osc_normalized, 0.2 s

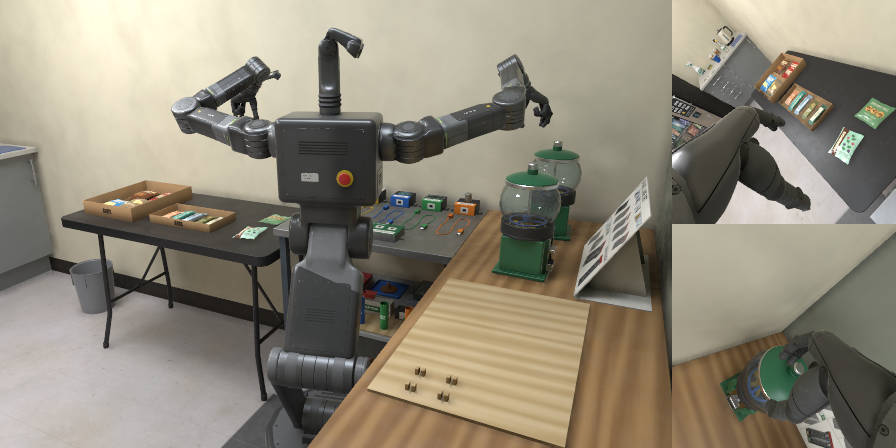R 510 -613 396, 1 0 -100, 34 -94 1, 59, tips 15 10 124, 24 84 125, 6 84 125, -10 40 66, -21 39 59. L 428 429 403, 0 0 -100, -54 -84 0, 96, tips 15 12 123, 24 -104 125, 6 -106 125, -10 -40 66, -21 -39 60. Base. Camera -1524 -365 718, 92 21 -33, 22 -98 -2

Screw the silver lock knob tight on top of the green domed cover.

[0.089, 0.258, 0.018, 0.000, 0.002, 0.183, -0.24, 0.000, 0.000, 0.000, 0.000, 0.000, 0.000, 0.000, 0.000, 0.000, 0.000, 0.000, 0.000, 0.000, 0.000, 0.000, -0.001, 0.002, -0.001, 0.000, 0.000, 0.000, -1.00, 0.000, 0.000, 0.000, 0.000, 0.000, 0.000, 0.000, 0.000, 0.000, 0.000, 0.000, 0.000, 0.000, 0.000, 0.000, 0.000, 0.000, 0.000]
